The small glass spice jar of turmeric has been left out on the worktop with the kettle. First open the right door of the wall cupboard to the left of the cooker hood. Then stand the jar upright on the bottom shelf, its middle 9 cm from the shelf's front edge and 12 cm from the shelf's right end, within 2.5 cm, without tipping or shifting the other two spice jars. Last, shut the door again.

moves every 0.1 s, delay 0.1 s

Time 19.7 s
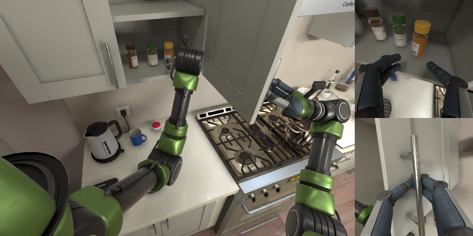C542 R560568357417466544547500588000t500495644i512503646m488503646e582628278 L497579419455542579587500550053t500535645i512465647m488465647e486629325

L476552456499508500500
L468562470500509500500
L463567478500509500500
L462569482500510500500
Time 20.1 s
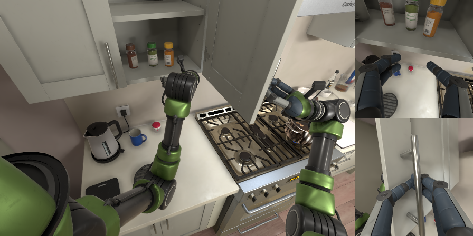C542 R560568357417466544547500588000t500495644i512503646m488503646e582628279 L492592404461542582590500543053t500535645i512465647m488465647e479644312

L462569483500510500500
L463569483500511500500
L463569484500510500500
L463569484500510500500
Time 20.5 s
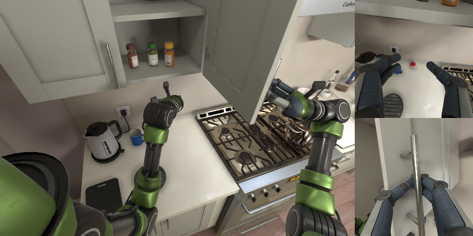C542 R560568357417466544547500588000t500495644i512503646m488503646e583628279 L481614399470542586594500533053t500535645i512465647m488465647e464657293

L463568484500509499500
L465564485500508499500
L469557486500506499500
L476546489500504500500
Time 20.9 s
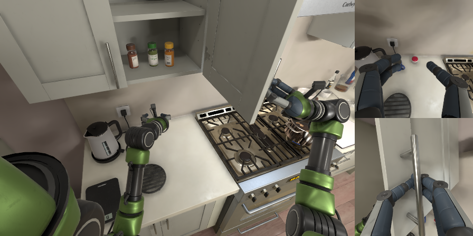C542 R560568358417466544547500588000t500495644i512503646m488503646e583628279 L471635395479542588597500523053t500535645i512465647m488465647e455663273

L482534492500503500500
L489520495
hold
hold
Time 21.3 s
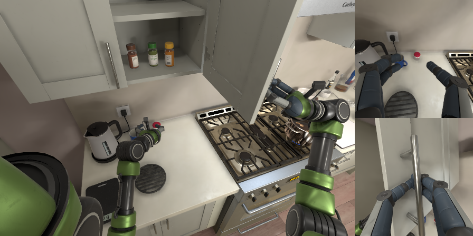C542 R560568358417466544547500588000t500495644i512503646m488503646e583628279 L464647393483542589598500519053t500535645i512465647m488465647e453664263

hold
hold
R493500496
R485500494500499500500
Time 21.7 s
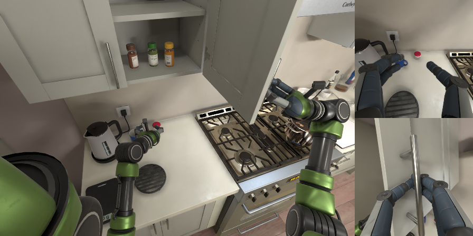C542 R560568358417466544547500588000t500495644i512503646m488503646e583628279 L464648392483542589598500519053t500535645i512465647m488465647e453664262

R474499490500498500500
R464498488t500503499i500497499m500497499
R452498486t500510495i500492496m500492496
R441498485500501500500t500516491i500487493m500487493
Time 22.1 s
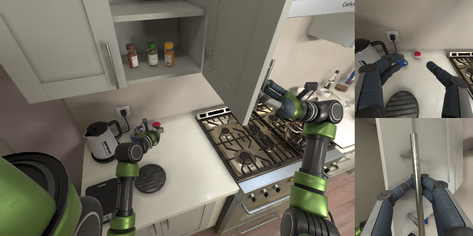C542 R552568356417466543546500589000t500495644i512503646m488503646e580630278 L463648392483542589598500519053t500535645i512465647m488465647e453664262

R433499486500504500500t500517490i500485492m500485492
R427499488500506500500t500512493i500489494m500489494
R425499493501507500500t500510495i500490495m500490495
R424499498501508500500
